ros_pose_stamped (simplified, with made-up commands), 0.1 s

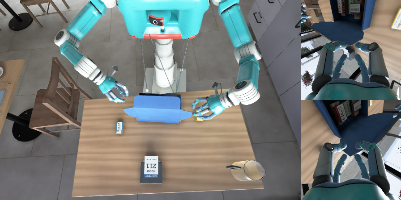R 531 -166 209, 28 62 -73, 84 21 50, 33, tips 0 -23 124, 23 0 123, 0 23 123, -23 0 123. L 581 184 203, 11 -69 -71, -70 45 -55, 33, tips 0 24 123, 23 0 123, 0 -23 124, -24 0 123. Base. Camera 860 60 918, -41 -12 -90, -9 99 -9
right_pose: {position: {x: 0.5307, y: -0.1663, z: 0.2094}, orientation: {x: -0.513, y: -0.777, z: -0.361, w: 0.055}}
right_gripper: {position: 0.0331}
right_thumb: {thumb_x: 0.0000, thumb_y: -0.0231, thumb_z: 0.1235}
right_index: {index_x: 0.0229, index_y: 0.0000, index_z: 0.1230}
right_middle: {middle_x: 0.0000, middle_y: 0.0234, middle_z: 0.1235}
right_ring: {ring_x: -0.0228, ring_y: 0.0000, ring_z: 0.1231}
left_pose: {position: {x: 0.5814, y: 0.1836, z: 0.2032}, orientation: {x: 0.372, y: -0.847, z: 0.369, w: 0.095}}
left_gripper: {position: 0.0334}
left_thumb: {thumb_x: 0.0000, thumb_y: 0.0235, thumb_z: 0.1235}
left_index: {index_x: 0.0232, index_y: 0.0000, index_z: 0.1232}
left_middle: {middle_x: 0.0000, middle_y: -0.0233, middle_z: 0.1236}
left_ring: {ring_x: -0.0236, ring_y: 0.0000, ring_z: 0.1232}
base: {forward: 0.0000, left: 0.0000, turn_left: 0.000}

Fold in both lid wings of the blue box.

right_pose: {position: {x: 0.5492, y: -0.1773, z: 0.2151}, orientation: {x: -0.442, y: -0.813, z: -0.371, w: 0.071}}
right_gripper: {position: 0.0326}
right_index: {index_x: 0.0226, index_y: 0.0000, index_z: 0.1233}
right_middle: {middle_x: 0.0000, middle_y: 0.0227, middle_z: 0.1234}
right_ring: {ring_x: -0.0226, ring_y: 0.0000, ring_z: 0.1234}
left_thumb: {thumb_x: 0.0000, thumb_y: 0.0236, thumb_z: 0.1235}
left_index: {index_x: 0.0230, index_y: 0.0000, index_z: 0.1233}
left_middle: {middle_x: 0.0000, middle_y: -0.0232, middle_z: 0.1236}
left_ring: {ring_x: -0.0243, ring_y: 0.0000, ring_z: 0.1232}
